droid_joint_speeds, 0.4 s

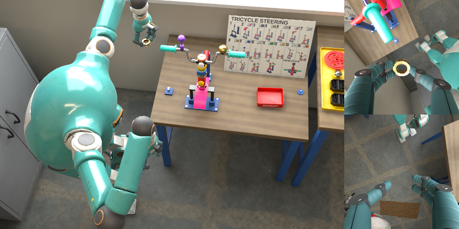R joints 107 96 -37 133 127 -108 10, 323 -260 402, 0 0 -100, 46 89 0, 43, tips 0 -31 146, 12 29 146, -12 29 146. L joints 87 103 -9 134 -45 113 -61, 282 295 425, 0 2 -100, -66 -75 -2, 29, tips 0 24 145, 12 -23 146, -12 -20 146. Torso joints 365. Base. Camera 489 -868 1704, -6 52 -85, 100 0 -7

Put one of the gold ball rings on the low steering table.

[0.01, -0.01, 0.00, 0.00, 0.00, -0.01, 0.01, 0.66, 0.000, 0.000, 0.000, 0.000, 0.000, 0.000, 0.000, 0.000, 0.000, 0.74, -0.42, -0.54, 0.13, 0.11, -0.04, 0.72, 0.89, 0.000, 0.000, 0.000, 0.000, 0.000, 0.000, 0.000, 0.000, 0.000, 0.000, 0.000, 0.000, 0.000]
